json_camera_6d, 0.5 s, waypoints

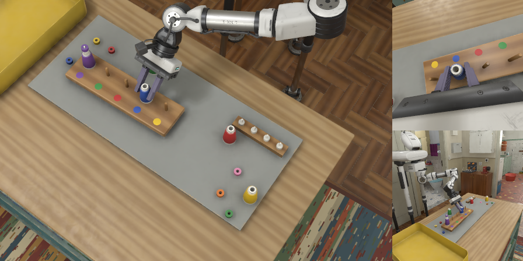R -137 -104 1442, -41 80 44, -80 -55 26, 32. Camera 1319, 1 -45 -90
{"arm": {"position": [-0.137, -0.104, 1.442], "rotation": [-0.444, 0.244, -0.862, -0.798, -0.545, 0.257], "gripper": 0.032}}

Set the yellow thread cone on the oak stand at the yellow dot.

{"arm": {"position": [-0.132, -0.114, 1.434], "rotation": [-0.445, 0.244, -0.862, -0.798, -0.546, 0.257], "gripper": 0.046}}
